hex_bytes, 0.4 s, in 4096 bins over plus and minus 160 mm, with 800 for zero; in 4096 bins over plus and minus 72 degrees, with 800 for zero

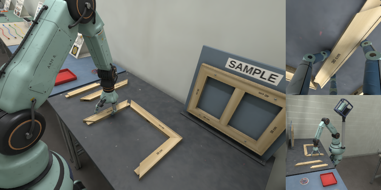R -136 608 674, 3 100 -3, -68 4 74, 102, tips 0 -17 148, 70 39 147, -69 39 148. Base. Camera 629, 5 57 82, 100 -8 0

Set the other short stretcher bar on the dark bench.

79273C808800800800621800800800800800800800800800800800800
